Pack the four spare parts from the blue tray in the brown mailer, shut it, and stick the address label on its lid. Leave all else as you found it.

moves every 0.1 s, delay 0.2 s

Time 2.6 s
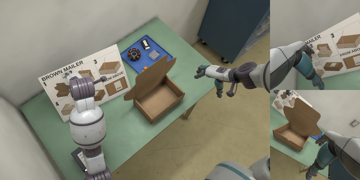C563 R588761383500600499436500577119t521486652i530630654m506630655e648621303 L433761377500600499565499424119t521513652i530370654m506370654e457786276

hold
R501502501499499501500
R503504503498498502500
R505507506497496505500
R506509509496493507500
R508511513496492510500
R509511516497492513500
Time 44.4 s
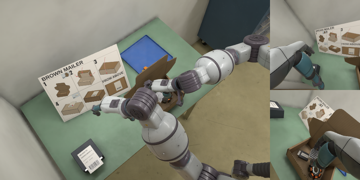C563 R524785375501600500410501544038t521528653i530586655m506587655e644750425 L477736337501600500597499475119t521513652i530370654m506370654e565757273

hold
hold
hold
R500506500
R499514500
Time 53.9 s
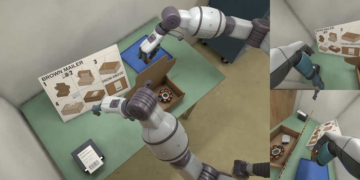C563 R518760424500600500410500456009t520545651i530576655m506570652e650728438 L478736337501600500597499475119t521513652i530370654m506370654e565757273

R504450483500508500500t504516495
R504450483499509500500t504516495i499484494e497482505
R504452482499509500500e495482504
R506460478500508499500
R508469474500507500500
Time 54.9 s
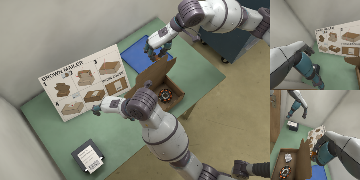C563 R526729395500600500401500483009t520544652i530576655m506570652e649718441 L478736337501600500597499475119t521513652i530370654m506370654e565757273

R514517455500506500500
R510523461499507500500
R506529470499509500500e496512495
R500536480499511499500
R494542488500512499500
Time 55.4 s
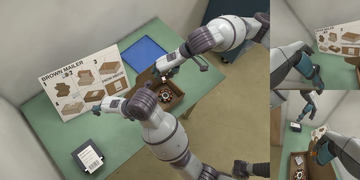C563 R532739376500600500400500496009t520544652i530576655m506570652e647724439 L478736337501600500597499475119t521513652i530370654m506370654e565757273

R490548495500514500500
R488551500500515500500
R487552502500515500500t505517494i500483494
R487551502501515500500e494524487
R487550502501515500500e494523486
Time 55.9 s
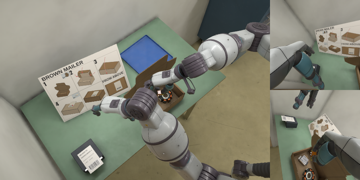C563 R527764373501600499402501522009t520544652i530576655m506570652e645736433 L477736337501600500597499475119t521513652i530370654m506370654e565757273

R488546502501514501500e494523485
R491535501501510501500e495518488
R495523501501506501500
R497510501501503500500
hold
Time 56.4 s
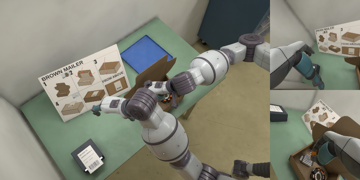C563 R522785374500600499409501542008t520544652i531576655m506570652e642746427 L477736337501600500597499475119t521513652i530370654m506370654e565757273

hold
hold
R500508501
R501517501
R501528500
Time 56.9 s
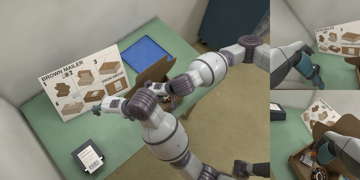C563 R521786374501600500410501543008t520544652i531576655m506570652e642747426 L478736337501600500597499475119t521513652i530370654m506370654e565757273

R501533500t506517494i499482493
R501528500
R500517501
R500507500500500501500
hold
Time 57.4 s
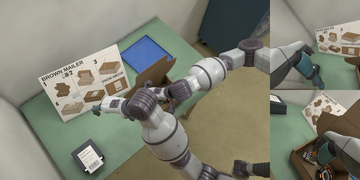C563 R522799374501600500410501543008t521544652i531576654m506569652e644752424 L478736337501600500597499475119t521513652i530370654m506370654e565757273

hold
Rt505518494i498481493
Rt504514496i499485495 Lt500499500i500501500m500502500
R500505500500501499500t502505499i500495499m500499500e499499500 L499501501502501501500t500495501i500505501m500505500e500503495
Rt501500500i501500500m500501500e498499500 L499504501505502502500t500492501i500508501m500508500e500508488
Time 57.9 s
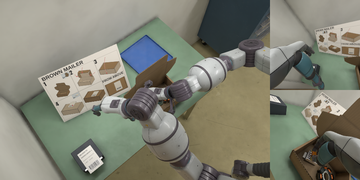C563 R522799374500600500410500543008t520544651i531576654m506569652e645752424 L478736337500600500597500474119t521513652i530372654m506371654e565757273

Rt500499500i500501500 L499508502509504503500t500490501i500509501m500510500e502515480
R500503499i500501500m500502500 L499512503512507504500t500490500i500510500m500511500e504521473
R500494499t500499500i500501500 L500513503515508505500t500490500i500510500m500511500e507523469
R501484499t501498500i500503500m500504501 L500515502516508505500t500490500i500510500m500511500e509525466
R502467500501500501500t501492500i499507499m500511501 L500514502517508505500t500489500i500510500m500510500e510524465
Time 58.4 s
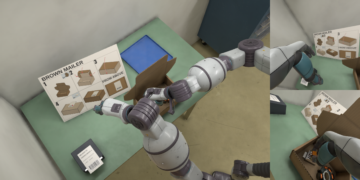C563 R522799374501600500410501544012t520542652i531578655m506571652e644752424 L477741339495599516594510467092t522498653i530386655m506386654e567765261

R505456500502501502500t501488501i499510500m500514502 L500515503517508505500t500489500i500510500m500510500e511523464
R511449501503504504500t500486501i499511500m500515502 L500516504517508505500t500489500i500510500m500511500e512521464
R516448502504507505500t500488501i499509500m500512501 L500516504517508505500t500490500i500510500m500511500e513519463
R518449503505507506500i500505500 L500517503518508505500t500498500i500502500m500501500e513518463
R517448504506507506500i500502500 L500516503518508506500t500487499i500509499m500504499e512515463
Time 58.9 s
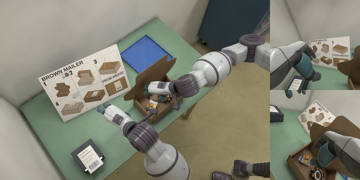C563 R526776375494600504413493548043t521527653i530591654m506590654e644745428 L477748342491589545586530459059t522482653i530403655m506403655e571776243

R515449507506508506500 L499518503517508506500t500501500i500503500m500503500e510512464
R512448511506508506500 L499517504517509505500t500499500i500502500e508508467
R509450516506508506500 L498517503517508505500t500502500e508508474
R505451520506509507500 L498516503516507504500e509508483
R500456525506509507500 L499512502512505503500
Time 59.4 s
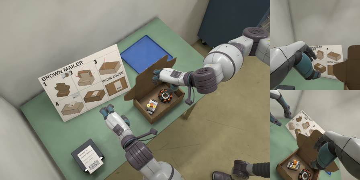C563 R532749380483597516422477558050t521523653i530593654m506593654e643737432 L477756345491571570576550459051t522478653i530407655m506407654e576781226

R495462530507510508500 L499507501508503502500
R488474535508511509500
R483485536508510509500e499493502
R484493530506508507500e500495502 L499500501
R489497520504505505500e500497501
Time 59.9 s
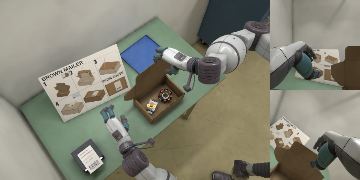C563 R528731397473591531438458567050t521523653i530593654m506593654e642731434 L477759346493562578572557461050t522477653i530407655m506407654e578783223

R494500509
R498499502501501501500
R500499500
hold
hold
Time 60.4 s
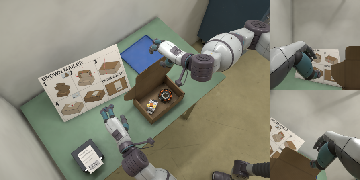C563 R525730402470588536444453568050t521523653i530593654m506593654e641730435 L476759346493562578572557461050t522477653i530407655m506407654e578783223

hold
R500508500t500504500i500497500m500497500
R500516500t500506500i500496500m500496500
R500523500i500496500
R500525500t500504500i500496500m500496500
R500524500i500496500m500496500
